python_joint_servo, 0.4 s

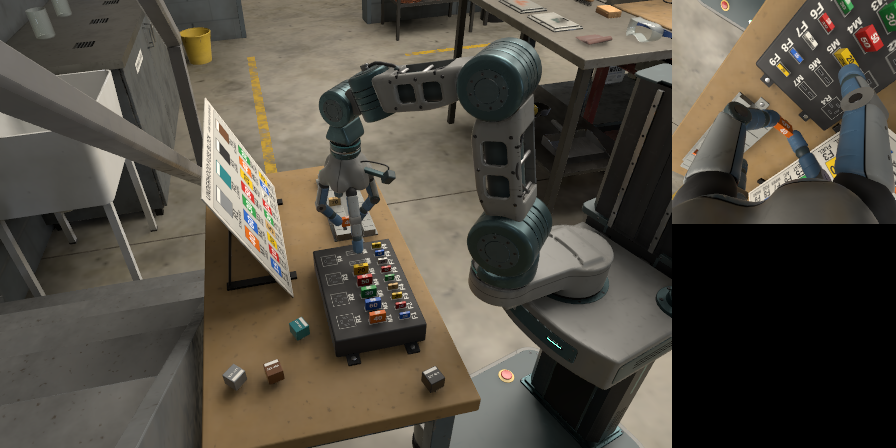R joints 5 57 5 112 0 63 -46, 382 -311 102, 1 -1 -100, 96 -28 1, 23, tips 0 -21 156, 98 0 156, 0 20 156, -97 0 156. Torso joints 551. Base. Camera 760 437 745, -33 -71 -62, -89 46 -5
arm.servo_j([0.096, 0.988, 0.091, 1.947, -0.003, 1.095, -0.801])
arm.gripper.move(0.023)
arm.move_thumb(0.000, -0.021, 0.156)
arm.move_index(0.098, 0.000, 0.156)
arm.move_middle(0.000, 0.020, 0.156)
arm.move_ring(-0.097, 0.000, 0.156)
torso.move(0.551)
base.move(0.000, 0.000, 0.000)

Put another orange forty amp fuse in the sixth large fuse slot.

arm.servo_j([-0.103, 1.066, 0.016, 2.053, -0.006, 1.071, -0.678])
arm.gripper.move(0.008)
arm.move_thumb(0.000, 0.000, 0.144)
arm.move_middle(0.000, -0.013, 0.135)
